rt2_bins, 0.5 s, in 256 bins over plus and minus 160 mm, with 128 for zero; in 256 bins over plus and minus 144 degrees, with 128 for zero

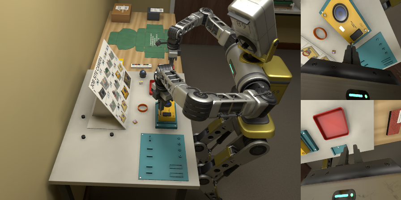R 360 -271 123, 0 0 -100, 0 -100 0, 16. L 418 70 114, 0 0 -100, -58 81 0, 2. Base. Camera 476 947 942, 0 -75 -67, -100 -3 4

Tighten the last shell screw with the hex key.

0 128 128 128 128 128 128 218 128 128 128 128 128 80 255 128 128 128
